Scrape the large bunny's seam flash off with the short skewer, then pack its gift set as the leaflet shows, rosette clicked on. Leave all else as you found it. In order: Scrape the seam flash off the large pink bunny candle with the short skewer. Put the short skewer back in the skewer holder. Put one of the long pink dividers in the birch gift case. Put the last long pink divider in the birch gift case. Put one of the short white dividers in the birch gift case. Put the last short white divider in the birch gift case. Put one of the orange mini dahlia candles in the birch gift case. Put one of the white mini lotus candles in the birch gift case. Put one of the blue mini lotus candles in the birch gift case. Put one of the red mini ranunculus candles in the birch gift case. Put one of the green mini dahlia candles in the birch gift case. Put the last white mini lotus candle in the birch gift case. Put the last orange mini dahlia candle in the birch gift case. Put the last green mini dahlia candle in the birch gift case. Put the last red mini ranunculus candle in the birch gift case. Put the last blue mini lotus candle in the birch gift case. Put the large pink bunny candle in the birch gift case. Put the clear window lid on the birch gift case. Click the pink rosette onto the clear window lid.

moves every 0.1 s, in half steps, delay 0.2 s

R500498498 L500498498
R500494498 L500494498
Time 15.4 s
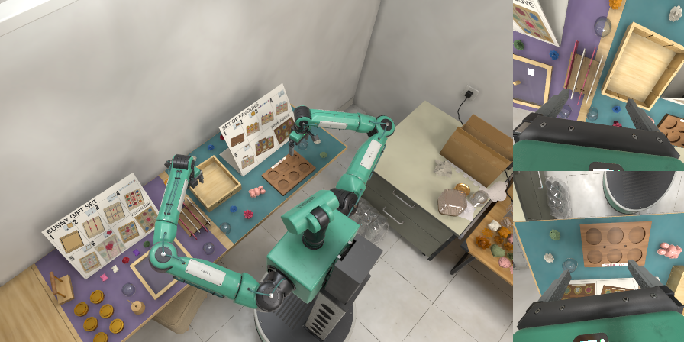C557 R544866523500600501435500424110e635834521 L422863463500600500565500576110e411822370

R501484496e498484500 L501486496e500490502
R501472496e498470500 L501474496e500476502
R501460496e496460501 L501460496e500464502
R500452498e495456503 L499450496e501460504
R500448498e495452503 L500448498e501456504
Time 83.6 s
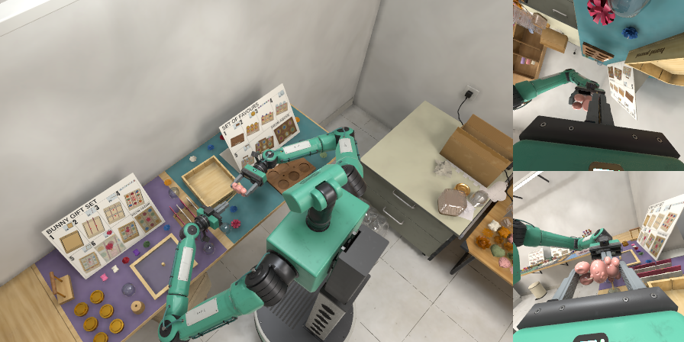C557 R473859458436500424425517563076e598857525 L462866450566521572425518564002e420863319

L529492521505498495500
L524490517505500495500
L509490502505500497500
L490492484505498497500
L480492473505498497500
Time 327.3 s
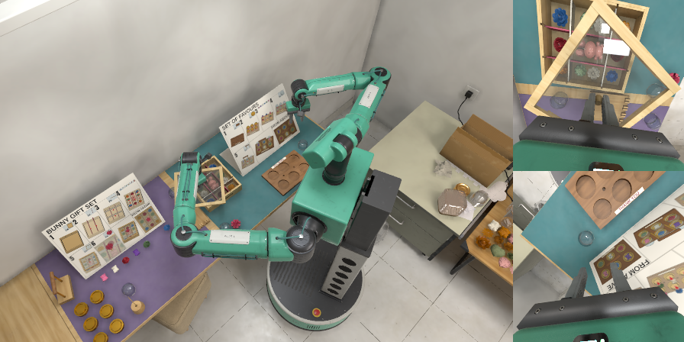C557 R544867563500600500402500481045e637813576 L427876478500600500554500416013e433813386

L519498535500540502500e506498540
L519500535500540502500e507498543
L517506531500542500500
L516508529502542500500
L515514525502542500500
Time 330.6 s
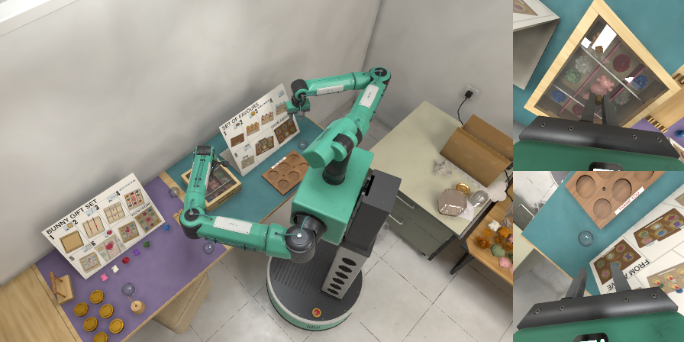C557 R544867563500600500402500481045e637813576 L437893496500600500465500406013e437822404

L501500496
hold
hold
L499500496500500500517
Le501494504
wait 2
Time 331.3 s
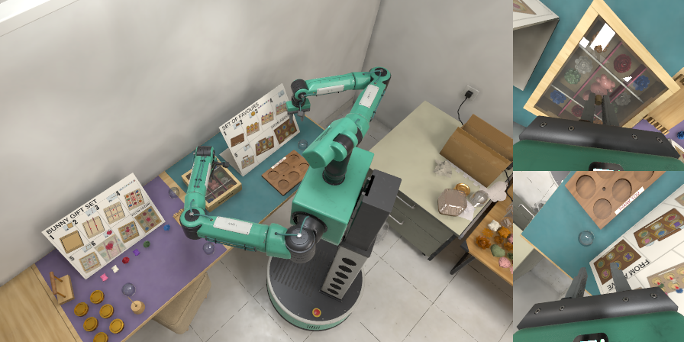C557 R544867563500600500402500481045e637813576 L437894496500600500465500406030e437822403

hold
hold
L502478498
L503458495
L509442484500490500500
L517440466500478500534
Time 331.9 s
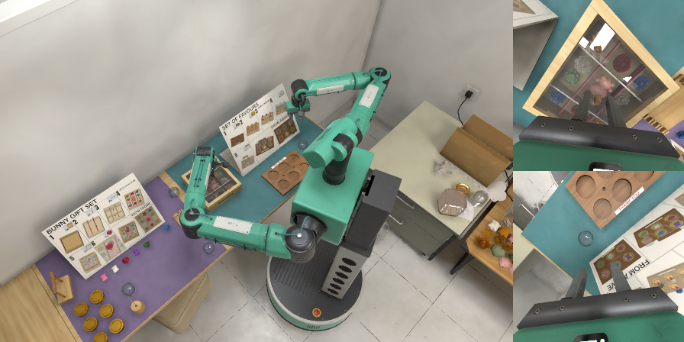C557 R544867563500600500402500481045e637813576 L437890496500600500465500406030e436820403

L535456431500470500500
L551482402500468500500e483482418
Re495502503 L560496385500468500500
L563498383500466498500
L563496381498466498500
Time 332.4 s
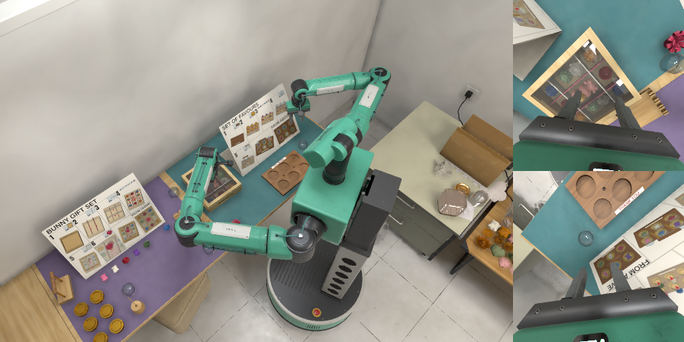C557 R544867563500600499402499481045e637814576 L445881480499600501486501401064e433814385

L563502381498466498500
L562504385498466498500
L558514394498468498500
L546532415498472498500
L533546440500476498500
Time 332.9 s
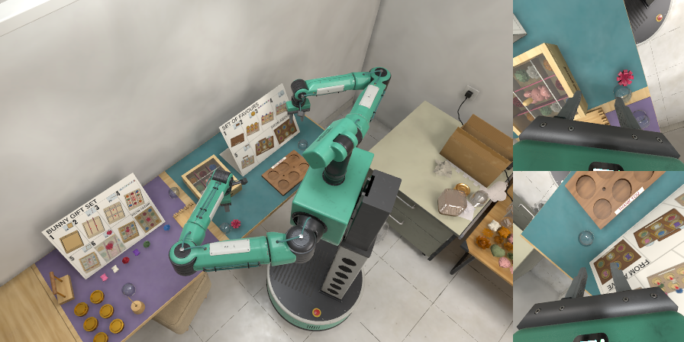C557 R544867563500600500402500481045e637813576 L463882447499600500520500402064e434815360

L517544466500482500500
L508534482498488500500
L505518493
L504506497
L502500498
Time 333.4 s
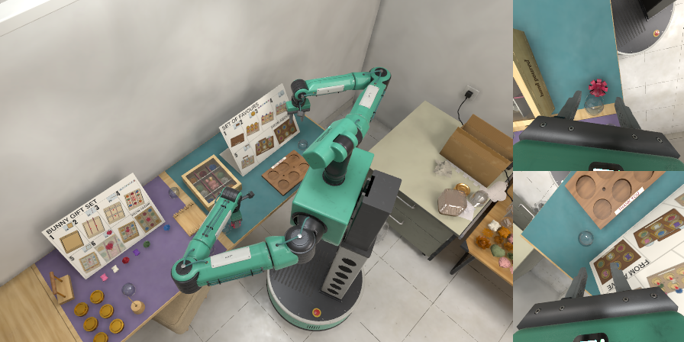C557 R544867563500600500402500481045e637813576 L468892439500600500534500406064e435820353

hold
hold
L500516500502500500500
L500534502
L502550500
L502554500
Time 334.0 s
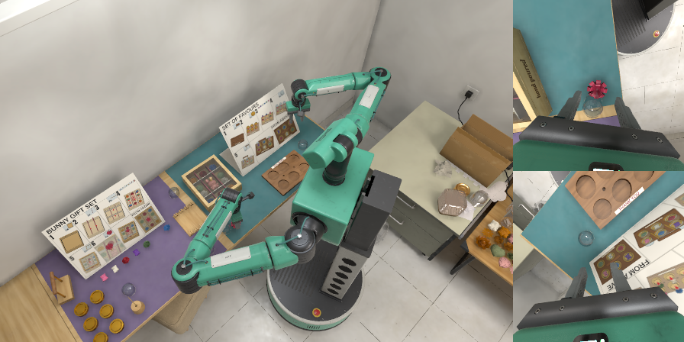C557 R544867563500600500402500481045e637813576 L468894439500600500534500406064e435823354

L502548500
L502536498e502514508
L502520498
hold
hold
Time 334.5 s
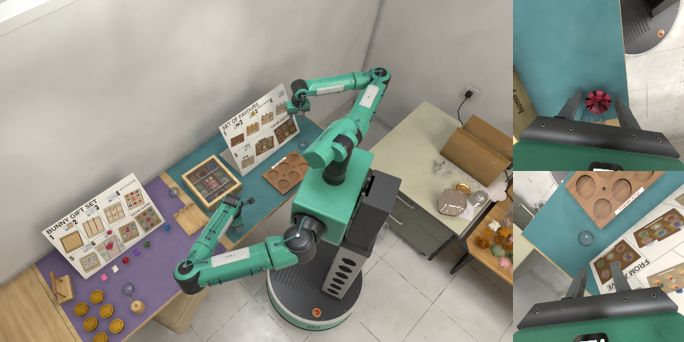C557 R544867563500600500402500481045e637813576 L468907440500600500534500406064e436828355

L502498498500500500460
L500498498500500500460
L500498498500500500460
L502498498500500500490
L502498498500500500490
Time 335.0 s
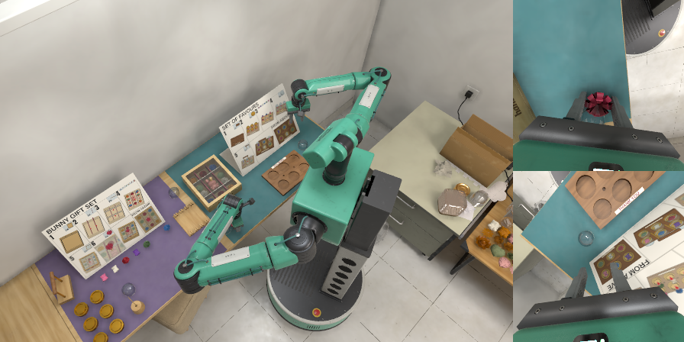C557 R544867563500600500402500481045e637813576 L468907440500600500534500406045e436828355

L502498498500500500490
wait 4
L500492498
L500484498
L502472498
L502460498500498500500
L500450498500490500500
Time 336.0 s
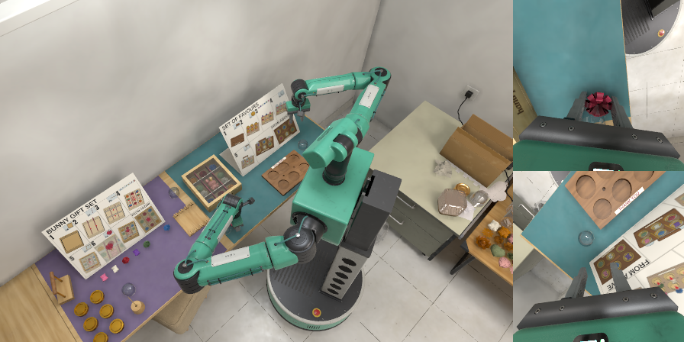C557 R544867563500600500402500481045e637813576 L468904440500600500534500406045e436826355

L498442502500480500500
L493432516500468500500
L482426532500460500500
L467440560500452500500e489472547
Re495502503 L454460583500448500500e488478572
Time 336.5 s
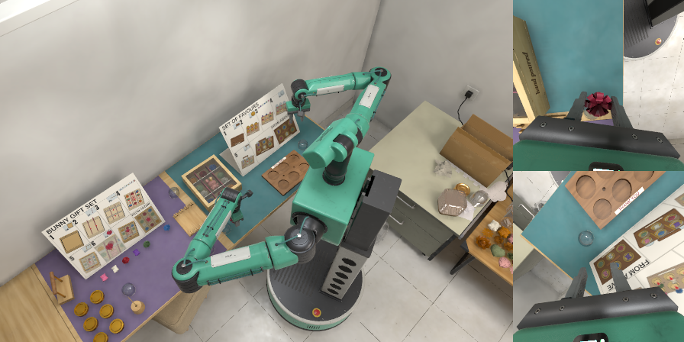C557 R544867563500600500402500481045e637813576 L466887443500600500554500416045e435820356

L445480601500450500500
L441494608500452502500
L441496608500454502500
L440500606502454502500
L442500604502456502500
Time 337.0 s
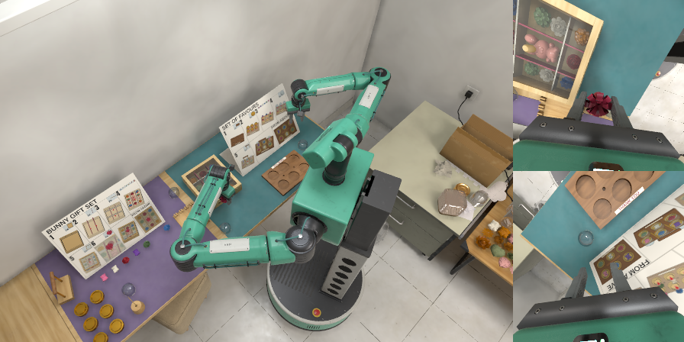C557 R544867564500600500402500481045e637813576 L451882469501600499586499449045e432818379

L447500597500458502500e513500593
L455504581501464504500
L464508563503470504500
L477516537502478502500
L489520517502486502500
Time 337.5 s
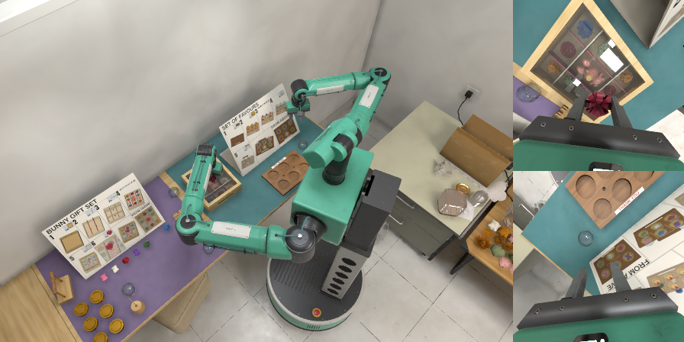C557 R544867564500600500402500481045e637813576 L438883493500600499598500482045e435819400

L496514503500494502500
L500504498
hold
hold
hold
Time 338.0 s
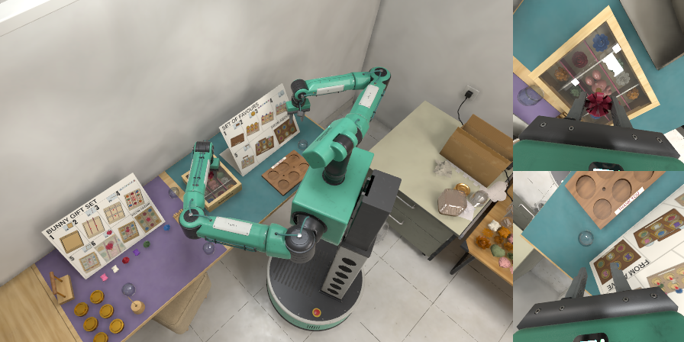C557 R544867563500600500402500481045e637813576 L437886496500600500599500489045e436821403

L500508498
L500518500
L502522500
L502518498
L502512498
hold
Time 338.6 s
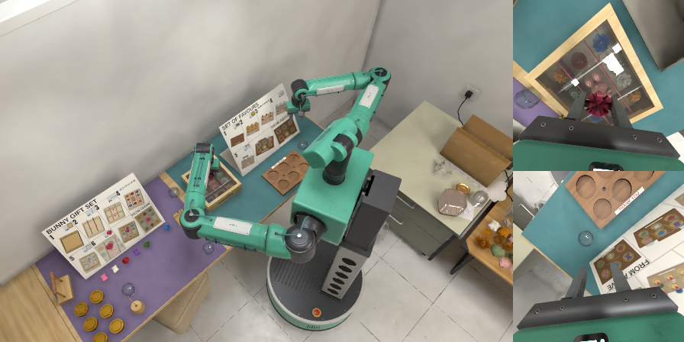C557 R544867563500600500402500481045e637813576 L437890496500600500599500488045e437823404

hold
hold
L502504498
L502510498
L502514498
L499512496
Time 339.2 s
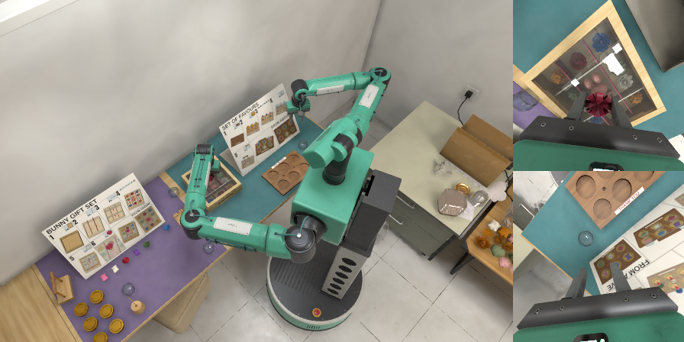C557 R544867563500600500402500481045e637813576 L437892496500600500599500488045e437824404

L499512496
L499518496
L501524496500498500500
L501528496
L502526498
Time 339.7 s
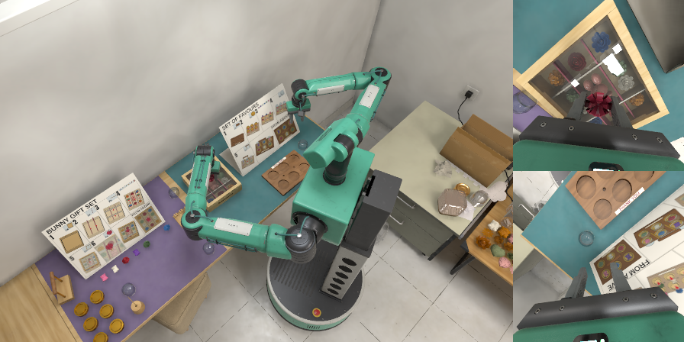C557 R544866563499600500402499481045e637813576 L437893496499600500599501489045e437826404

hold
hold
L501516496
L501508496e500498502
L501500496
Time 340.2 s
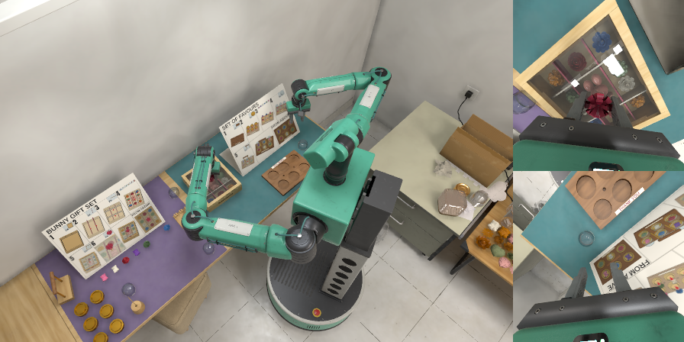C557 R544867563500600500402500481045e637813576 L437894496499600501599501489045e437826404

L501494496
L502492498
L502492498
hold
hold
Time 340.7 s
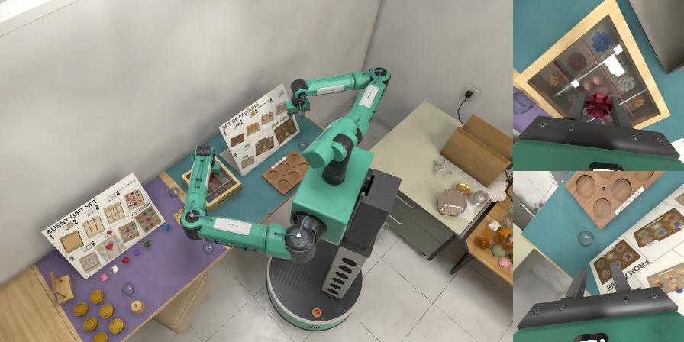C557 R544867563500600500402500481045e637813576 L437893496500600500599500489045e437825404

hold
L500502498
L502506498
L502504498
hold
hold
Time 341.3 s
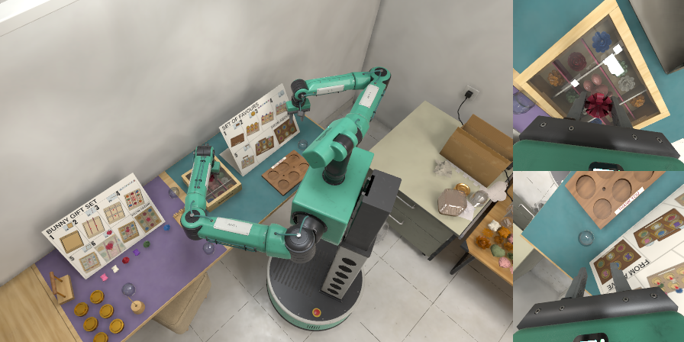C557 R544867563500600500402500481045e637813576 L437894496499600500599501489045e437825404

L501502496500500498517
hold
hold
hold
hold
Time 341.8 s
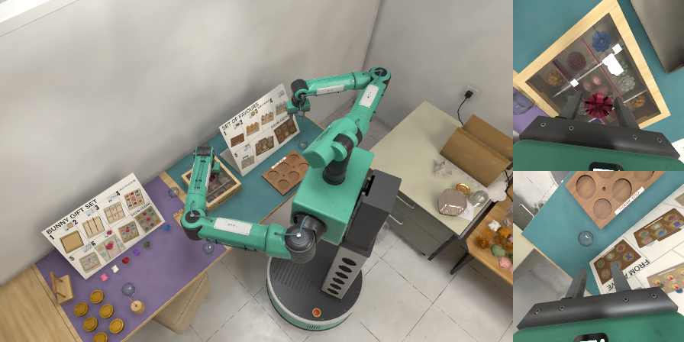C557 R544867563500600500402500481045e637813576 L437894496500600500599500489062e437825404

hold
L500482498
L502462498500500502518
L507438492
L513424483e492460483
Re495502503 L527420464e489456468
L540426447e487462456
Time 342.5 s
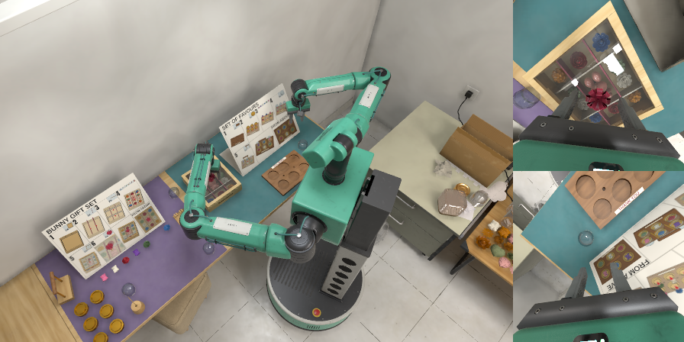C557 R544867564500600500402500481045e637812576 L437885495499600500599501489080e436819401

L545438442e489470455
L540446447
L532464459
L521474473
L511488485
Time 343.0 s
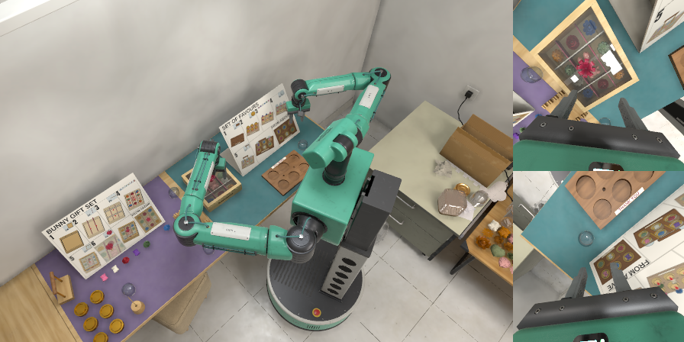C557 R544867563500600500402500481045e637814576 L448868482499600500599501489080e433811390

hold
hold
hold
hold
hold
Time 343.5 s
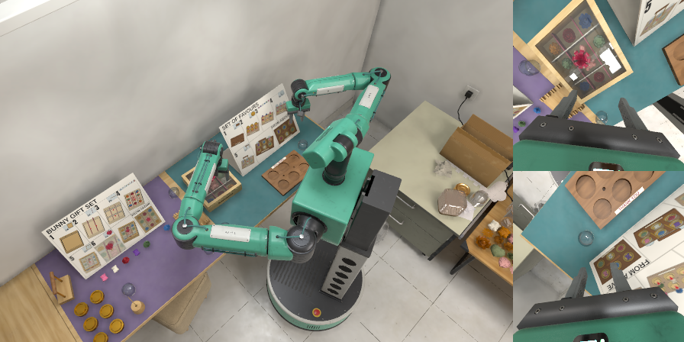C557 R544867563500600500402500481045e637814576 L449866481499600500599501489080e433811389

hold
hold
hold
hold
hold
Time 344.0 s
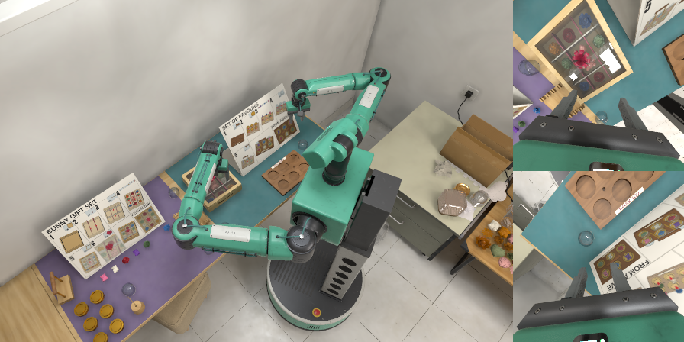C557 R544867563500600500402500481045e637814576 L449866481499600500599501489080e433811389

done
